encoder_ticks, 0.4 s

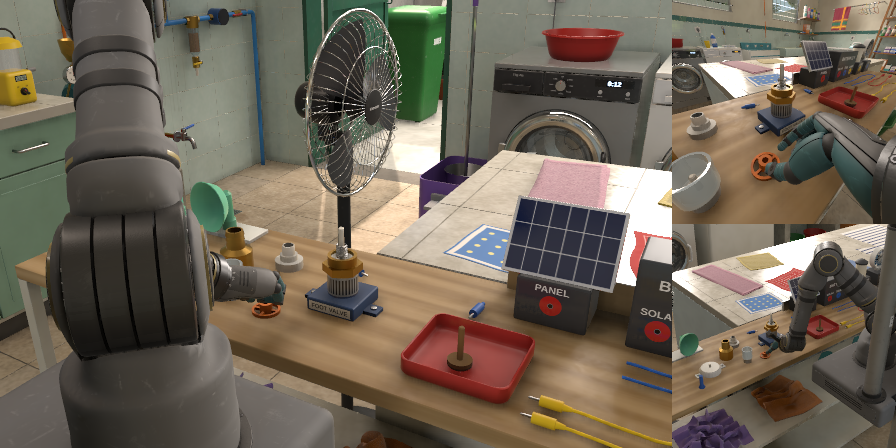R joints -45 37 1 133 73 -50 44, 419 173 36, 59 33 -74, 49 -87 0, 12, tips 13 22 105, 13 57 105, 6 36 62. Torso joints 575. Base. Camera -226 -348 494, 79 48 -39, 51 -86 -2
1539,2464,2064,3558,2876,1474,2544,12,13,22,105,13,57,105,6,36,62,575,0,0,2048

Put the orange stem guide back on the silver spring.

1545,2528,2058,3496,2860,1478,2550,12,13,22,105,13,57,105,6,36,62,575,0,0,2048
